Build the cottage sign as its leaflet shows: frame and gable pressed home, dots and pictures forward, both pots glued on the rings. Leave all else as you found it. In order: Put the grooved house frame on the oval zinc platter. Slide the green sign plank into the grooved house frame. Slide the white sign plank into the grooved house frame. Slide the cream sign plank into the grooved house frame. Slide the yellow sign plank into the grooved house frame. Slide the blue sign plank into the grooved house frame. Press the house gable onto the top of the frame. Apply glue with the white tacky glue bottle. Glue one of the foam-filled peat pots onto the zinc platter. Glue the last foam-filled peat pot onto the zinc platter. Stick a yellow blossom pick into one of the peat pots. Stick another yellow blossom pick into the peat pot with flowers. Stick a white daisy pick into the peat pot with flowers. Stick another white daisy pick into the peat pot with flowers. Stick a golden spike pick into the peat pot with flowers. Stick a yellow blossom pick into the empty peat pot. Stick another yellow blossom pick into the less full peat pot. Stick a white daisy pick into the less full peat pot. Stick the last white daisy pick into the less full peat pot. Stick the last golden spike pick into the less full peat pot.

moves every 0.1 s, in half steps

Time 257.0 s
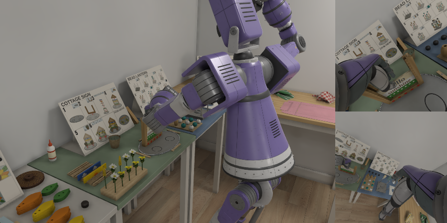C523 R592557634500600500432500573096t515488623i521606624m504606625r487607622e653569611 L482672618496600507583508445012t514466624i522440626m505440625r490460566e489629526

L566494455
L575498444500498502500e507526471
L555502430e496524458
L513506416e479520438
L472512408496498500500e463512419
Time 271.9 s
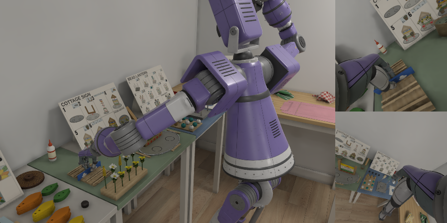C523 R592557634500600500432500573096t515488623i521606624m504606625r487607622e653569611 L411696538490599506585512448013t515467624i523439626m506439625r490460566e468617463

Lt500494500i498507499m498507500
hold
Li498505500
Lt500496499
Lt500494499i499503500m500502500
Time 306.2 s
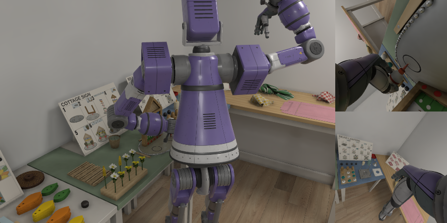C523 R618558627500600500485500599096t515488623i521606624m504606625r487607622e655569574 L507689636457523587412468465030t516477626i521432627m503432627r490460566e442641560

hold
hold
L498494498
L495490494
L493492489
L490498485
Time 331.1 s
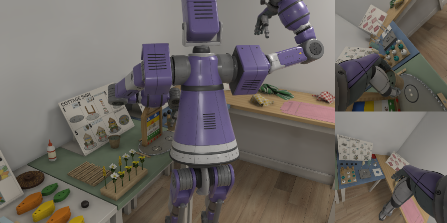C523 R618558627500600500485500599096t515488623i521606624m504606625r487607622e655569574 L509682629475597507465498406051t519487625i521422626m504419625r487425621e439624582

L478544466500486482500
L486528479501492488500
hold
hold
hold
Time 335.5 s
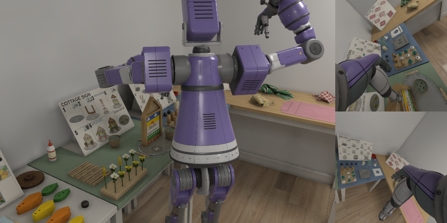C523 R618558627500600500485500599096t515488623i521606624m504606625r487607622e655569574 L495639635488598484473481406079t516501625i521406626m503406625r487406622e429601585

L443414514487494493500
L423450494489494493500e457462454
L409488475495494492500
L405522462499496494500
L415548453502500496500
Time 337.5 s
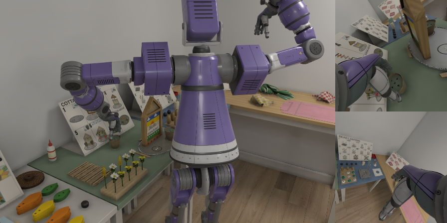C523 R618557627500600500485500599096t515488623i521606624m504606625r487607622e655569574 L430684601500600500475500403079t516501625i521406626m503406625r487406622e409584527

hold
hold
L500516500
L502532500502498500500
L502538500
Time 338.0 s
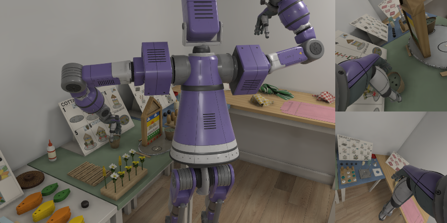C523 R618558627500600500485500599096t515488623i521606624m504606625r487607622e655569574 L431688601500600500475500403079t516501625i521406626m503406625r487406622e408586529

L500534500500498500500
L500520500
L500508500
hold
hold
Lt500494500i500506500m501507500r501507500
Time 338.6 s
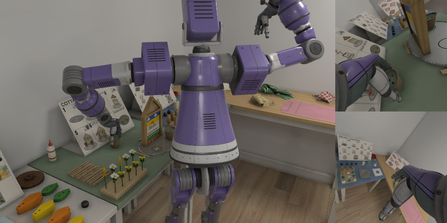C523 R618557627500600500485500599096t515488623i521606624m504606625r487607622e655569574 L431692601500600500476500403079t516501625i521406626m503406625r487406622e409589530

Lt501485499i500513500m501513500r500515500
Li500513500m500512500r500515500
Lt501492500i500510500r500512500
Lt501496500m500504500
Lt501494500i500504499m500505500
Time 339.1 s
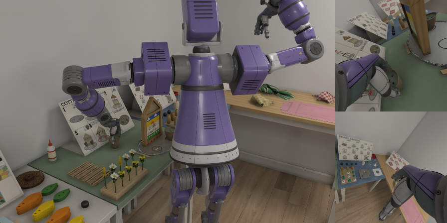C523 R618558627500600500485500599096t515488623i521606624m504606625r487607622e655569574 L431692601500600500476500403055t517489625i521421626m504418625r487424622e409589530

Lt501490500i499504499m500506500r500504500
Lt500487500i499505499m500506500r501505500
Lt499485499i499506499m501506499r501506499
Lt499482498m501506498
hold
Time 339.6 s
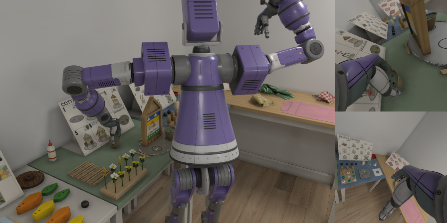C523 R618558627500600500485500599096t515488623i521606624m504606625r487607622e655569574 L431692601500600500476500403052t519488625i521422625m504420626r488426622e409589530

hold
L499484512500504502500
L496468523500508502500
L501462526500514502500
L509460529500520502500
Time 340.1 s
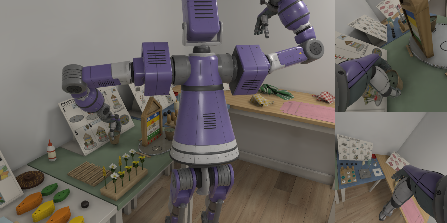C523 R618557627500600500485500599096t515488623i521606624m504606625r487607622e655569574 L430686605499600500470500404052t519488625i521422625m504420625r488426622e408587530

L524466518500524502500
L543484485502522502500
L556500456504516502500
L562506443504512500500
L564508441504512500500
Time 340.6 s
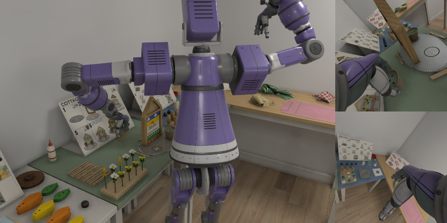C523 R618558627500600500485500599096t515488623i521606624m504606625r487607622e655569574 L442683600497600503454501411052t519488625i521422625m504420625r488426622e409585528

L564510439502512502500
L564510439504512502500
L562508441504512500500
L562508441504512500500
L562510439504512502500
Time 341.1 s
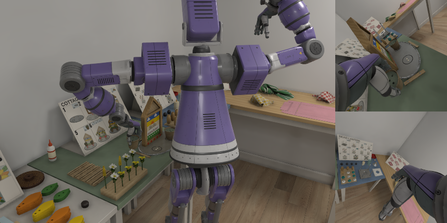C523 R618558627500600500485500599096t515488623i521606624m504606625r487607622e655569574 L459685584497600507445504417052t519488625i521422625m504420625r488426622e409584525

L563508447502510500500
L567508465500502498500
L570508493500494496500
L561508528495482492500e502552560
L552506553491474491500e508552578
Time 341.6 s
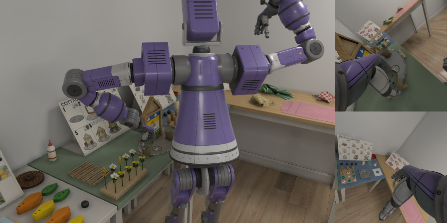C523 R618558627500600500485500599096t515488623i521606624m504606625r487607622e655569574 L477687579500600507448505415052t519488625i521422625m504420625r488426622e409594533

L543504566491472493500
L541502564489470493500
L536502559491472493500
L529502545493480495500
L515500525
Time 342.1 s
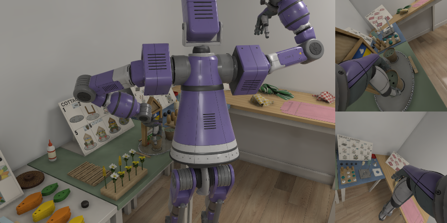C523 R618558627500600500485500599096t515488623i521606624m504606625r487607622e655569574 L488688594506600498470500405052t519488625i521422625m504420625r488426622e413605552

L503500508500498500500
L500500500
hold
hold
L500504500502502502500
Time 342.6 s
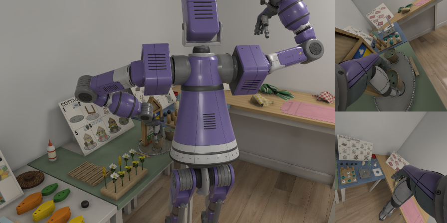C523 R618558627500600500485500599096t515488623i521606624m504606625r487607622e655569574 L488688595506600498471500404052t519488625i521422625m504420625r488426622e414605552

L500506498503504506500
L500506498501506508500
L500506500501506506500
L500508500501504506500
L500508498501504506500
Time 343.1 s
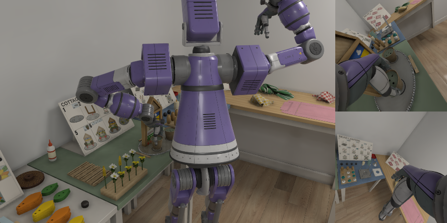C523 R618558627500600500485500599096t515488623i521606624m504606625r487607622e655569574 L488690595500600499467499406052t519488625i521422625m504420625r488426622e414607554

L500506500
L500506500
L500506500
L500506500
L500500500
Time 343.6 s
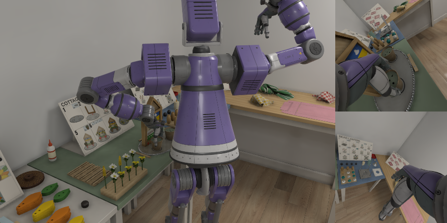C523 R618557627500600500485500599096t515488623i521606624m504606625r487607622e655569574 L488691595499600500466499406052t519488625i521422625m504420625r488426622e415608555

hold
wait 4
Lt497498499i500501500m500500501r500499500
Lt499499500i500501500m500500501r500499500
Lt501500500i500499500m500500499
Lt501500500i500499500m500499499
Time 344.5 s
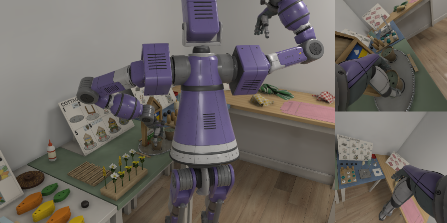C523 R618558627500600500485500599096t515488623i521606624m504606625r487607622e655569574 L488691595499600500466499406055t519490625i521421625m504419625r487425622e415608554

Lt500501500i500498500m500498499r500499500
Lt500502500i500497500m500498500r500498500
Lt499505500i500493500m500495500r500492500
Lt498510500i500488500m500490500r500483500
Lt497509499i500490500m500490500r500484500
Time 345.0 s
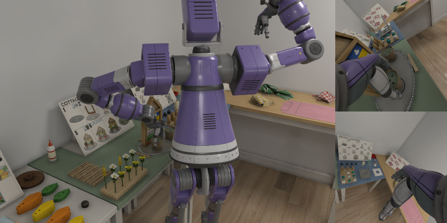C523 R618558627500600500485500599096t515488623i521606624m504606625r487607622e655569574 L488691595499600500466499406072t518497625i521410625m504410625r487412622e415608554

L500496500i500494500
L500482500t498502500
L500468500t499500500
L500460500
L500462500
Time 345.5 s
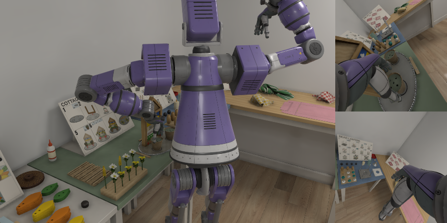C523 R618557627500600500485500599096t515488623i521606624m504606625r487607622e655569574 L488684595499600500466499406079t516500624i521407625m504406625r487406622e414605553

L500476500
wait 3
Lt499501500i500499500
Lt499503500i501496500m500498500r500507499
Lt500507500i502494501m501494501r501533491
Lt500510499i502494500m502490500r502551468
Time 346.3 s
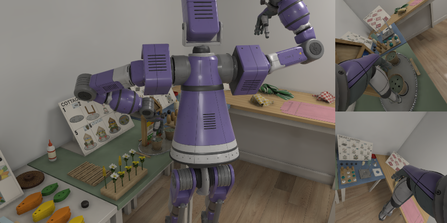C523 R618558627500600500485500599096t515488623i521606624m504606625r487607622e655569574 L488682595499600500466499406086t515504624i522402626m504403625r488419620e413603552

Lt500509499i502492499m502490500r502541452
Lt500505499r502517459
Lr501503478
Lr500500492
hold
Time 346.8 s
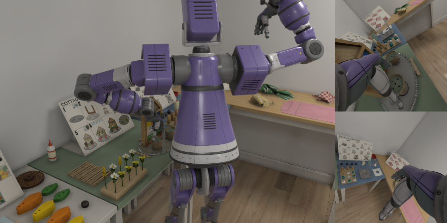C523 R618558627500600500485500599096t515488623i521606624m504606625r487607622e655569574 L488682595499600500466499406096t515513623i524394624m506394625r490459568e413603552

Lr500500498
B500499502
B498496506
B496492513
B494488520
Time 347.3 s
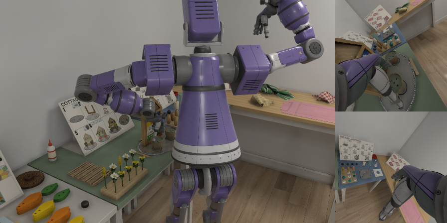C523 R618557628500600500482500598096t515488623i521606624m504606625r487607622e656569576 L488682593499600500469499405096t515512623i524394624m506394625r490459566e414603550

B493484526
B491480532
B490476538
B489473543
B488471547
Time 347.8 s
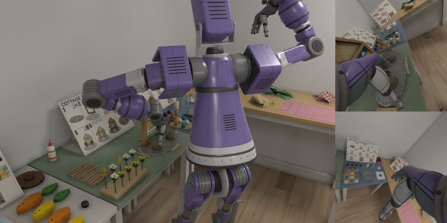C523 R618557636500600500468500595096t515488623i521606624m504606625r487607622e663569589 L495682583499600499482499402096t515512623i524394624m506394625r490459566e426603531

B486468552
B485465557
B485464558
B485463560
B485462561
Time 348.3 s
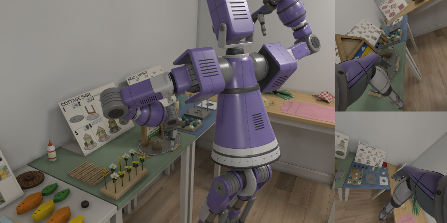C523 R615557648500600500449500586096t515488623i521606624m504606625r487607622e669569610 L507682569499600499504499400096t515512623i524394624m506394625r490459566e450603504

B484461564
B484462562
B484461562
B485463559
B485465557
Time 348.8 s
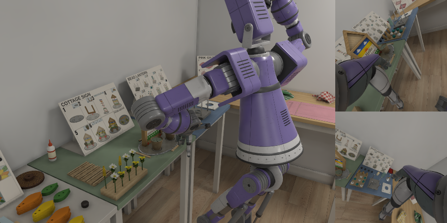C523 R610558660500600500430500571096t515488623i521606624m504606625r487607622e671569636 L523682558499600499527499404096t515512623i524394624m506394625r490459566e483603481

B486466555
B487468551
B488471547
B489475542
B490478536
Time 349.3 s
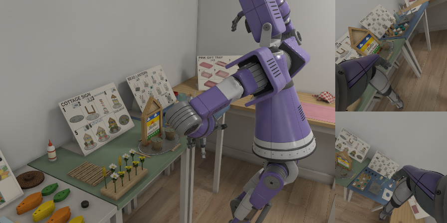C523 R604558668500600500418500558096t515488623i521606624m504606625r487607622e668569656 L536682552499600499544499410096t515512623i524394624m506394625r490459566e512603469

B492481530
B493485524
B495489518
B497494511
hold
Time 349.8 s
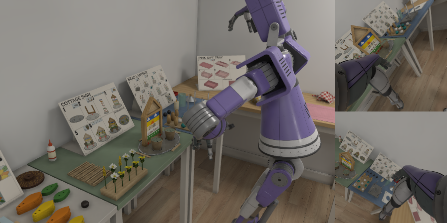C523 R601558671500600500414500552096t515488623i521606624m504606625r487607622e665569665 L542682550499600499550499414096t515512623i524394624m506394625r490459566e526603466

hold
hold
hold
hold
hold
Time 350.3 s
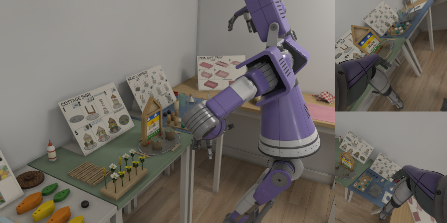C523 R601558670500600500414500552096t515488623i521606624m504606625r487607622e665569665 L541682550499600499550499414096t515512623i524394624m506394625r490459566e526603466

hold
hold
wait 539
L477480474500504502500t500495501i500510501m500506500
L455460450501508506500t500489501i500515501m500511500
L434456443499518512500t500489501i500514501m500512500
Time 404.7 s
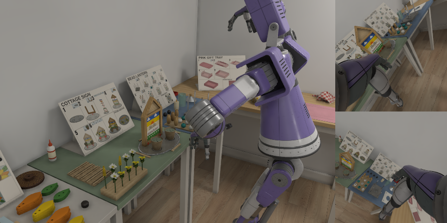C523 R601558671500600500414500552096t515488623i521606624m504606625r487607622e665569665 L536678545497600499548500412090t515507624i524404625m506400625r490459566e530597458

L422466446498530520500t500487500i500512500m500512500
L413480461497538526500t500487500i500512500m500512500
L409490473495544529500t500487500i500511500m500512500
L402500484493542529500t500488500i500505500m500512500
L397506493493534525500t500496500i500504500m500505500
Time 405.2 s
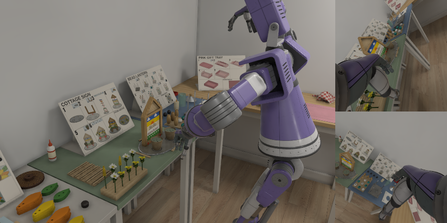C523 R601558670500600500414500552096t515488623i521606624m504606625r487607622e665569665 L512673535474597500514504401052t515487624i524421626m506419625r490459566e538587449

L393508499492526519500t500497500i500503500m500505500
L388508504494518515500t500502500i500501500m500501500
L390510507497512508500t500491499i500504499m500505499r500500499e454500543
L394510509498506504500t500498500i500501500m500501500r500501500e451492549
L409506510498502504500t500494500i500503500m500503500
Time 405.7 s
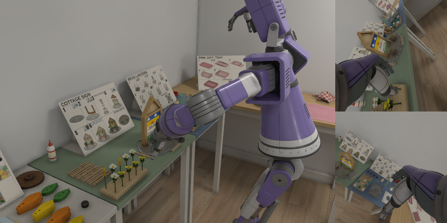C523 R601558670500600500414500552096t515488623i521606624m504606625r487607622e665569665 L482675536463593501499500400041t515481624i524426625m506425625r490460565e527588459

L428506507t500502500i500499500m500499500r500500501
L462504502t500501500
L488502499i500498500m500499500
hold
hold
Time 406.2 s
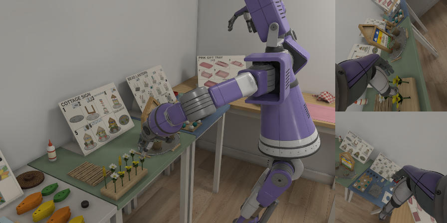C523 R601557670500600500414500552096t515488623i521606624m504606625r487607622e665569665 L472676537463593500498500400043t515482624i524424625m506424625r490460566e523588464

L502520498502500500500
L504534496
L504526496
L502508498
hold
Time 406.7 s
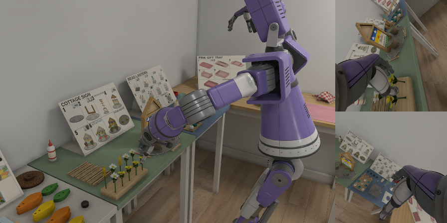C523 R601557670500600500414500552096t515488623i521606624m504606625r487607622e665569665 L473681537463593501498501400043t515482624i524424625m506424625r490460566e523591465

hold
Lt501493500i497507500m498507500
Lt501492500i497508500m498508500
Li498507500
Li500504500m499504500
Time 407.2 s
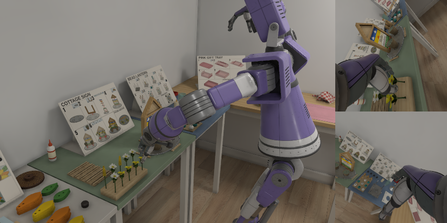C523 R601558670500600500414500552096t515488623i521606624m504606625r487607622e665569665 L473681537463593501498501400031t516476625i521431626m504430626r490460566e523591465

Lt500495500i500505500m499506500
Lt501492499i500507499m500507499
Lt501490499i500508499m500508498
Lt501487498i499508498m501508497
Lt501485497m501508496
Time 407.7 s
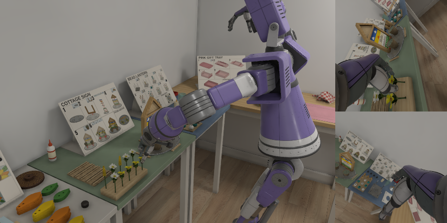C523 R601558670500600500414500552096t515488623i521606624m504606625r487607622e665569665 L473681537463593501498501400029t516476625i521433626m504433626r490460566e523591465

Lt501483496m502507496
hold
hold
L500482500
L500464502502502498500
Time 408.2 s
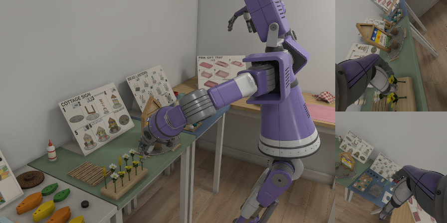C523 R600558670500600500414500552096t515488623i521606624m504606625r487607622e665569665 L473679536463593501498500400028t516475625i521432626m505431625r490460566e523590465

L504450518502504498500
L510450535502508496500
L514446559501512494500
L518442577501514494500e477480531
L521444586503516494500e472480539
